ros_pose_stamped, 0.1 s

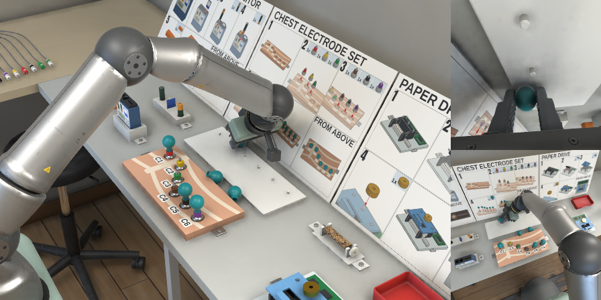R 647 165 865, 2 64 -77, -100 4 0, 24. Camera -43 -967 1707, 42 73 -55, 86 -51 -2
pose: {position: {x: 0.6474, y: 0.1647, z: 0.8649}, orientation: {x: -0.649, y: 0.679, z: 0.239, w: 0.246}}
gripper: {position: 0.0238}

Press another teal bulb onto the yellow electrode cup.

pose: {position: {x: 0.6430, y: 0.1647, z: 0.8711}, orientation: {x: -0.656, y: 0.680, z: 0.229, w: 0.234}}
gripper: {position: 0.0214}
